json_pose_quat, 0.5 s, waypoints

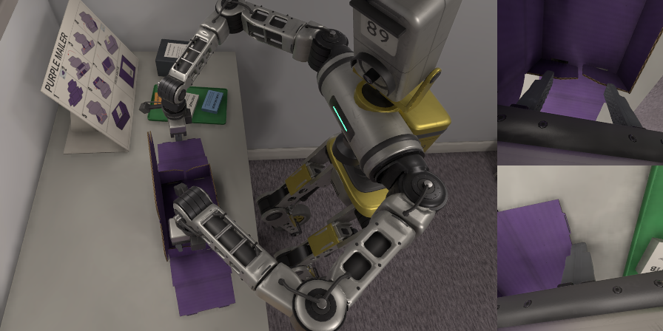R 459 -264 13, 1 -1 -100, -4 -100 1, 0. L 472 118 77, 0 -1 -100, -100 5 0, 74. Base. Camera 495 419 892, -21 -50 -84, -96 27 8
{"right": {"position": [0.459, -0.264, 0.013], "rotation": [0.006, 1.000, -0.018, 0.003], "gripper": 0.000}, "left": {"position": [0.472, 0.118, 0.077], "rotation": [0.001, 0.689, -0.725, 0.004], "gripper": 0.074}, "base": [0.000, 0.000, 0.000]}

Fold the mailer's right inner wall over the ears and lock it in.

{"right": {"position": [0.461, -0.256, 0.034], "rotation": [-0.010, 1.000, -0.019, 0.002], "gripper": 0.003}, "left": {"position": [0.472, 0.120, 0.061], "rotation": [-0.001, 0.690, -0.724, 0.002]}}
